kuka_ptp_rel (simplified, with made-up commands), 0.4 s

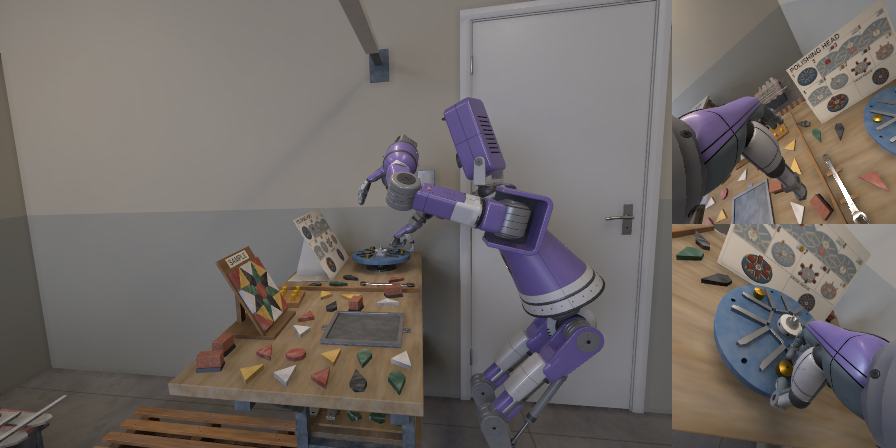R joints 123 102 -101 130 58 -59 49, 406 -398 71, -1 -1 -100, 98 -19 -1, 19, tips 17 23 106, 17 70 108, 6 43 73, -10 40 65. L joints 133 4 -61 92 66 -116 77, 478 -79 343, 0 0 -100, -100 0 0, 96, tips 15 12 123, 21 -106 124, 4 -106 125, -13 -107 122. Torso joints 393. Base. Camera 321 1394 480, 21 -97 -15, -98 -21 -5

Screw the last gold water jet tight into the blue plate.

R: PTP_REL {A1 -2.77, A2 -1.28, A3 3.29, A4 -13.71, A5 38.32, A6 6.70, A7 -63.06}
R: GRIP(18.9)
R: SET_middle({middle_x 0.0, middle_y 0.5, middle_z 1.1})
R: SET_ring({ring_x 0.0, ring_y 0.0, ring_z 1.1})
L: PTP_REL {A1 0.02, A2 -0.02, A3 0.02, A4 0.05, A5 0.01, A6 -0.05, A7 0.06}
